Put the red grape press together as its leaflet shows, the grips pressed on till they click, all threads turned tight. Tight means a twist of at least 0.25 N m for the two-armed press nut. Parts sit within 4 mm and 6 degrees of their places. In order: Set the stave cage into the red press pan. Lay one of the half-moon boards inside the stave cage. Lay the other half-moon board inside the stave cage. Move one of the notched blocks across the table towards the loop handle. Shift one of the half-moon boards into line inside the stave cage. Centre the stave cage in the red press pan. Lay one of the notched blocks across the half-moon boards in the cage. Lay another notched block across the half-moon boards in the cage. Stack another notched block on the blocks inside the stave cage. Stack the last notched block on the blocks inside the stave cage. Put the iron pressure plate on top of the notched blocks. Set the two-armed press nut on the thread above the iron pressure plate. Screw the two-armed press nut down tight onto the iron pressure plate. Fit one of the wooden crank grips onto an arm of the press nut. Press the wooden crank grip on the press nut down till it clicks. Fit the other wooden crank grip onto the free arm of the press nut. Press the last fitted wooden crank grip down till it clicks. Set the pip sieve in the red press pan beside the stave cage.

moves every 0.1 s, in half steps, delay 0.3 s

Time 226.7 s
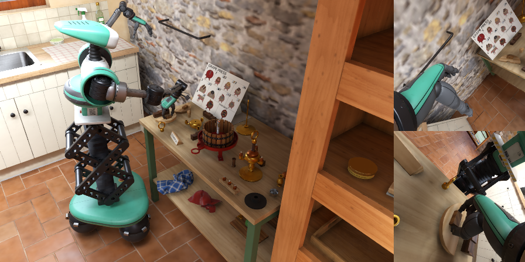C533 R451771723493599515417503444024t515519625i515572626m506544563r490541557l478541551e442703658 L404672816500600500405500469096t515512623i521394624m504394625r487393622l472396602e325686804

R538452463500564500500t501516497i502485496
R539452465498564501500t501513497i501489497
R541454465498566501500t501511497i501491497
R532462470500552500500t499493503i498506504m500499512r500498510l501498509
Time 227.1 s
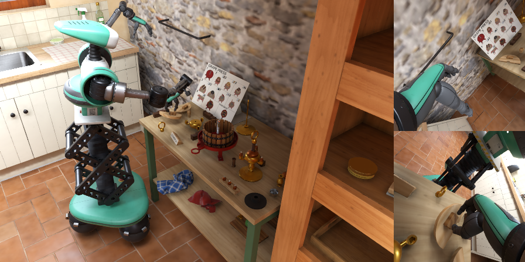C533 R458758717499599516403503476012t515527623i516563624m506545563r490543556l478541551e448700645 L404672816500600500405500469096t515512623i521394624m504394625r487393622l472396602e325686804

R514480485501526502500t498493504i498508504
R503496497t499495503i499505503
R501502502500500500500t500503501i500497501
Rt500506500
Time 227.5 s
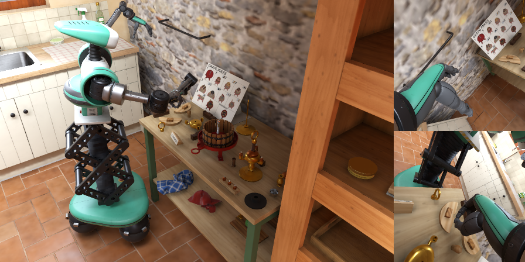C533 R466748709506599515402503520000t516538621i517555622m506544565r490542558l479541553e450699628 L404672816500600500405500469096t515512623i521394624m504394625r487393622l472396602e325686804

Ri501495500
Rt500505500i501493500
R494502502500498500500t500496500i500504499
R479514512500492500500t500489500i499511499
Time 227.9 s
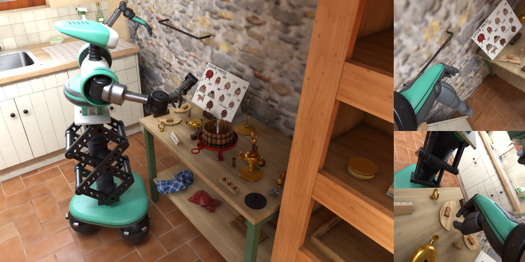C533 R467748709506599515403503523001t515535624i516558626m506544574r490541566l479539560e450699627 L404672816500600500405500469096t515512623i521394624m504394625r487393622l472396602e325686804

R462526524500482500500t500484500i499518499
R446540532502474499500t500482500i499519500
R446550532502472499500t500483500i499517500
R463554522501478502500
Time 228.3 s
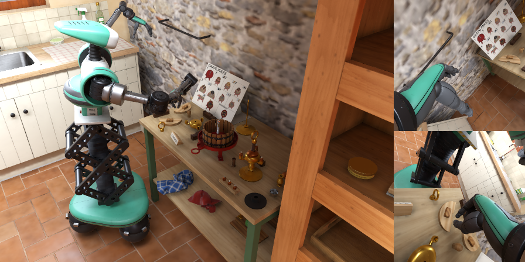C533 R464750711506599515402503519007t515531624i516562625m506544574r490541566l479539560e450700630 L404672816500600500405500469096t515512623i521394624m504394625r487393622l472396602e325686804

R482546509501488502500
R494526502
hold
hold
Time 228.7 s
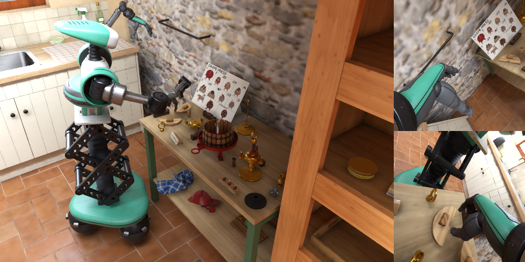C533 R455759716503599516400502503034t515514624i515580625m506544574r490541566l479539560e448705635 L404672816500600500405500469096t515512623i521394624m504394625r487393622l472396602e325686804

hold
hold
R500520500499498498500
R499540498
R499550498e494512508
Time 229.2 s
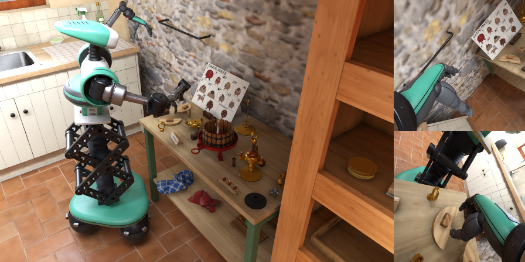C533 R454763717502599517400502501036t515512624i515582625m506544574r490541566l479539560e447706636 L404672816500600500405500469096t515512623i521394624m504394625r487393622l472396602e325686804

R499548498
R500538500
R499528498
R500514500
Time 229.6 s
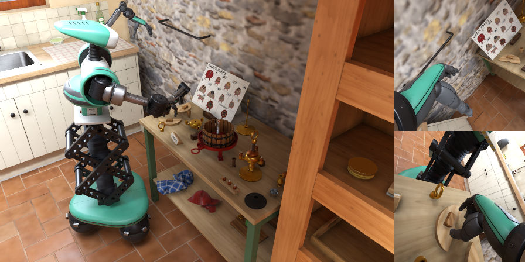C533 R454771716503599516400503500036t515512624i515582625m506544574r490541566l479539560e446709638 L404672816500600500405500469096t515512623i521394624m504394625r487393622l472396602e325686804

hold
hold
Rt500505500i500497500
Rt500507500i500495500
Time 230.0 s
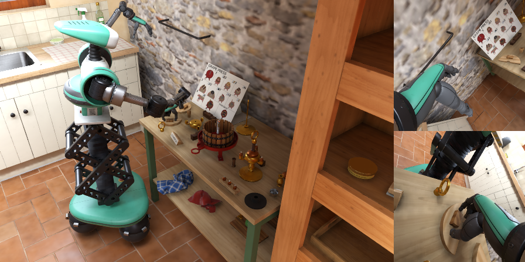C533 R454776716503599516400503500036t515512624i515582625m506544574r490541566l479539560e445710639 L404672816500600500405500469096t515512623i521394624m504394625r487393622l472396602e325686804

Ri500495500
Rt500504500i500495500
Rt500503500i500495500
Rt500503500
Rt500504500i500499500
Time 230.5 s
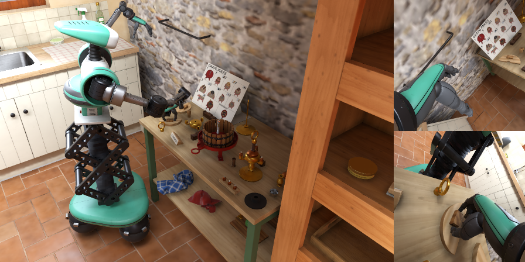C533 R454776716503599516400503500028t515518624i515577625m506544574r490541566l479539560e445710639 L404672816500600500405500469096t515512623i521394624m504394625r487393622l472396602e325686804

Ri501496500
Rt500510498i501489498m500500497r500500498l500500498
Rt501517496i502482496r500500497
Rt501518496i502482496m500500497l501500497
Rt501519496i502481496m500500497r500500497
Rm500500497r500500497l501500497
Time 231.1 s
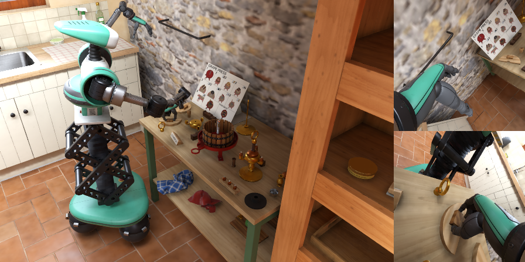C533 R454776716503599516400503500023t515521624i515574625m506544572r490541564l479539558e445710639 L404672816500600500405500469096t515512623i521394624m504394625r487393622l472396602e325686804

Rm500500497
Rm500500497r500500497l500500498
R500496500m500500497l500500498
R500478500
R503456497500504500500m500500497r500501497l500501498
